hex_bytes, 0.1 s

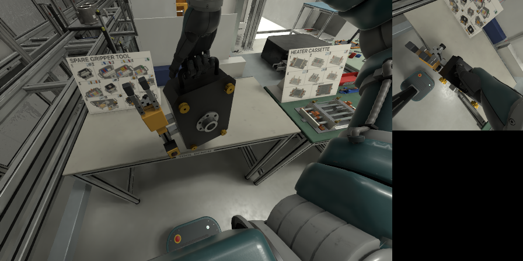R 9 179 265, 24 83 -49, -42 55 72, 0, tips 55 100 78, 23 53 66, 5 49 63, -12 48 61, -28 44 69. Base. Head -17 52. Camera 1420, 0 79 61, 100 0 0

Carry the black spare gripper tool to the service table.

800800800800800800FFF8008008008008008008008008008008008008008008007456F57B3800800
